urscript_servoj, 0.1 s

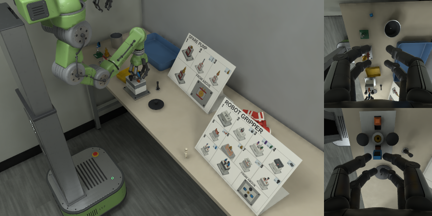R joints -15 -22 61 74 118 151 133, 432 -99 143, -2 1 -100, 100 1 -2, 22, tips 19 -20 146, 18 18 146, -18 12 146, -18 -9 146. L joints 30 21 77 18 115 154 -99, 527 456 320, 0 0 -100, 100 -5 0, 31, tips 19 23 146, 18 -23 146, -18 -23 146, -18 22 146. Torso joints 808. Base. Camera -256 -1252 1124, 43 60 -68, 81 -59 -1
servoj([-0.2633, -0.3771, 1.0638, 1.2829, 2.0673, 2.6301, 2.3166]) # right
rq_move(211) # right
set_thumb([0.019, -0.020, 0.146]) # right
set_index([0.018, 0.018, 0.146]) # right
set_middle([-0.018, 0.012, 0.146]) # right
set_ring([-0.018, -0.009, 0.146]) # right
servoj([0.5266, 0.3654, 1.3405, 0.3057, 2.0049, 2.6901, -1.7198]) # left
rq_move(193) # left
set_thumb([0.019, 0.023, 0.146]) # left
set_index([0.018, -0.023, 0.146]) # left
set_middle([-0.018, -0.023, 0.146]) # left
set_ring([-0.018, 0.022, 0.146]) # left
set_torso([0.808])
set_base([0.000, 0.000, 0.0000])

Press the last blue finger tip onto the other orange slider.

rq_move(194) # right
set_thumb([0.019, -0.024, 0.146]) # right
set_index([0.018, 0.021, 0.146]) # right
set_middle([-0.018, 0.021, 0.147]) # right
set_ring([-0.018, -0.021, 0.147]) # right
servoj([0.5266, 0.3649, 1.3413, 0.3055, 2.0046, 2.6902, -1.7201]) # left
set_thumb([0.019, 0.024, 0.146]) # left
set_middle([-0.018, -0.022, 0.146]) # left
set_ring([-0.018, 0.023, 0.147]) # left
set_base([0.000, 0.000, 0.0001])
